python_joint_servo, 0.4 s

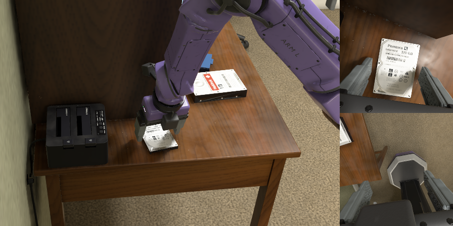R joints 132 1 71 73 101 108 -151, 459 69 307, 0 0 -100, 0 -100 0, 94. L joints 167 42 -40 121 -52 -9 -169, 379 516 27, 34 7 -94, 19 -98 0, 82. Torso joints 660. Camera -506 685 782, 77 -17 -61, -17 -98 6
right.servo_j([2.301, 0.016, 1.240, 1.267, 1.754, 1.879, -2.628])
right.gripper.move(0.094)
left.servo_j([2.907, 0.725, -0.700, 2.109, -0.900, -0.162, -2.949])
left.gripper.move(0.082)
torso.move(0.660)

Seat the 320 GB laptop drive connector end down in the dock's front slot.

right.servo_j([2.301, 0.015, 1.240, 1.265, 1.754, 1.881, -2.629])
left.servo_j([2.876, 0.744, -0.688, 2.094, -0.914, -0.147, -2.943])
